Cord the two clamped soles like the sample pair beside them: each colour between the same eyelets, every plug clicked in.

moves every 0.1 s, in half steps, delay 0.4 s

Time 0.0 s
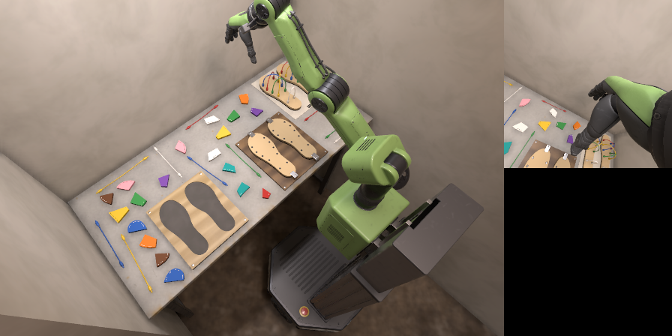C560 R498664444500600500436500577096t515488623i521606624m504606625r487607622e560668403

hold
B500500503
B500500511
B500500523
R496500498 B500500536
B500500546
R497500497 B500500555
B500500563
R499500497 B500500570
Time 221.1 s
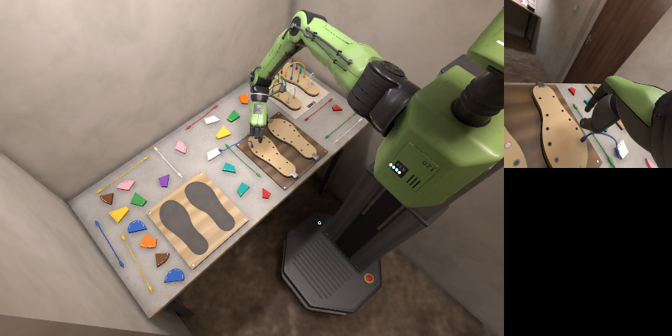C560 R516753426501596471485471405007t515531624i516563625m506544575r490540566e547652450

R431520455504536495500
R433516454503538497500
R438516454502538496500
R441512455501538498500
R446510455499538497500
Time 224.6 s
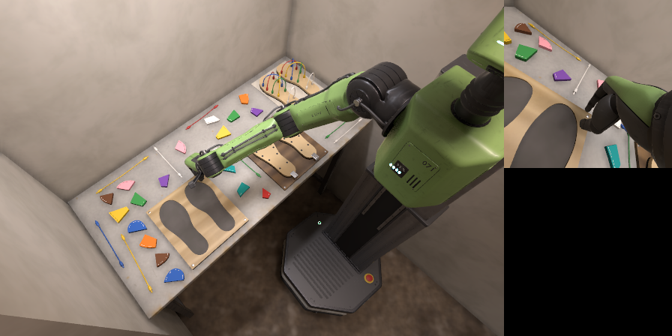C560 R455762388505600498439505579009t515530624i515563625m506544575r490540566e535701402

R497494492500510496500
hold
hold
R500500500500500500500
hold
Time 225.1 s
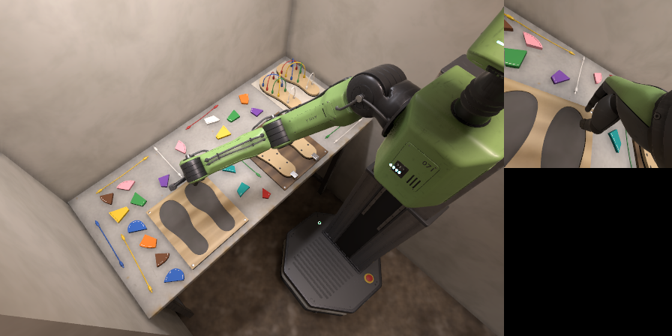C560 R453760383511599493455511589009t515530624i515563625m506544575r490540566e527699393

B501500500
B510500500
B525500500
B538500500
B540500500
B533500500
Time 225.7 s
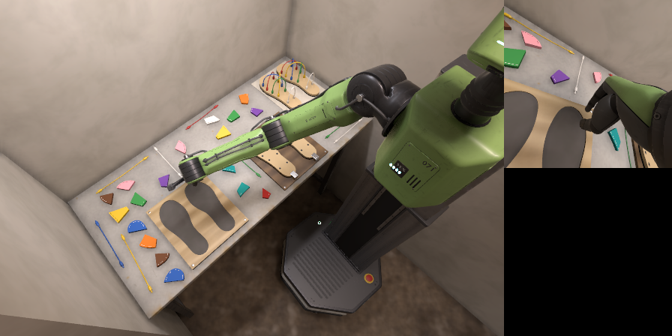C560 R452759383512599493456511589009t515530624i515563625m506544575r490540566e526699392

B517500500
B503500493
B498500478
R505496504 B499500461
B500500447
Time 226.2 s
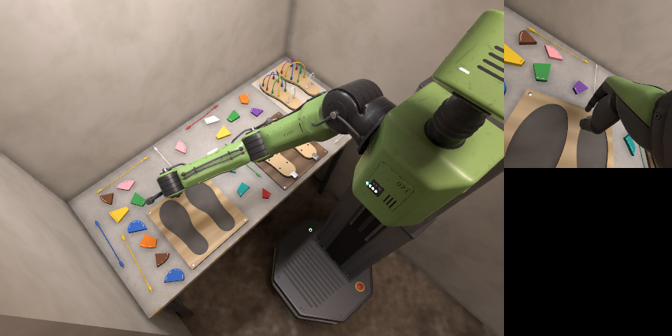C560 R437760371512599494456511589009t515530624i515563625m506544575r490540566e512699382

R495504497 B500500437
B500500431
R505498504 B500500429
B500500432
B500500439
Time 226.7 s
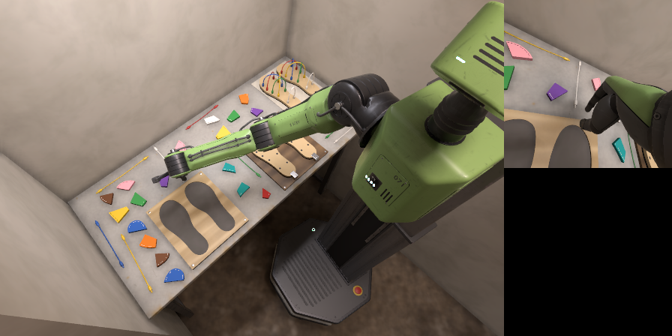C560 R445760396511599492470511595009t515530624i515563625m506544575r490540566e520699395

B500500450
R499500497 B500500464
Ri500501500 B500500480
R501498498
R499498497
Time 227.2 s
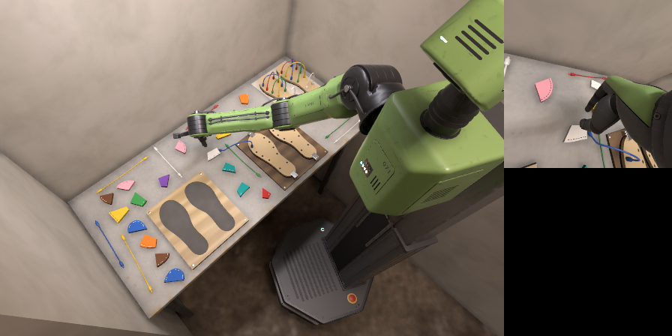C560 R464760431508599490493511599009t515530624i515563625m506544575r490540566e536699412

hold
hold
hold
hold
R504502495498508499500
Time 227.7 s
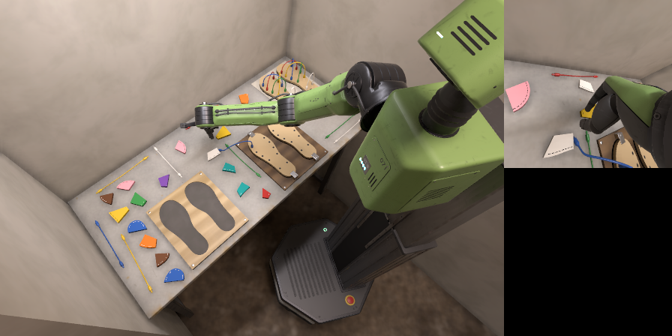C560 R467760436508599489496511599009t515530624i515564625m506544575r490540566e538699414

R508502493499516497500
R509502491498524495500
R510502492499530493500
R510504492499534493500
R508504493499534493500
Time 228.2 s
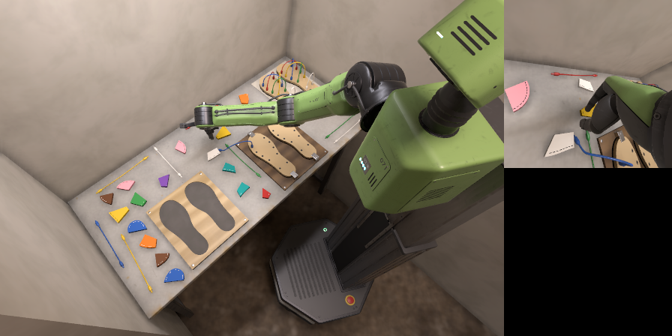C560 R468760435508599488502512599009t515530624i515564625m506544575r490540566e538699413

R505502494499534493500
R505502494500534491500
R506502492500534491500
R508504488502534492500
R508510482502534492500
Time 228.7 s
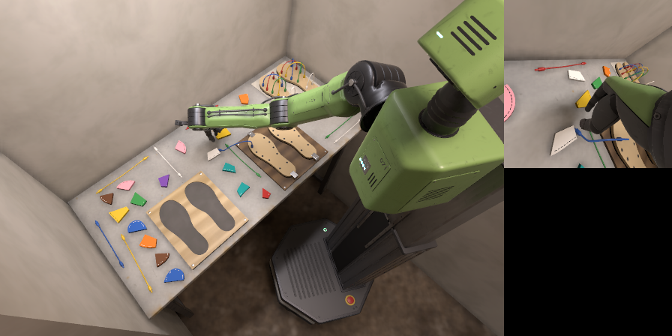C560 R470761433510598484532512594009t515530624i515564625m506544575r490540566e530697409

R511512476502532492500
R511510476502526492500
R510510478501518494500
R507508485502510496500
R503504493
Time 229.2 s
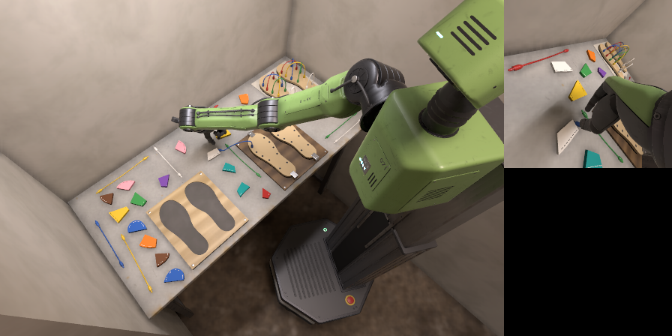C560 R472763429512597481560508580009t515530624i515564625m506544575r490540566e520692404

R501500498500502500500
hold
hold
R500500500
R500502500i500499500
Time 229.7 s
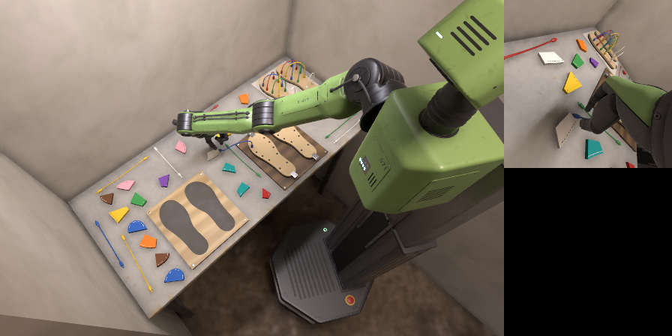C560 R473764425513597481567505574009t515530624i515564625m506544575r490540566e518691401

R504508502t500505499i500495499m500500498r500500499
R505512503500498500500t500500501i499500500m500500499r500500501
R506514501t500504499i500497499r500500499
R504512500t500499500i500502500r500500501
R502508501t500499500
R502506501500498500500
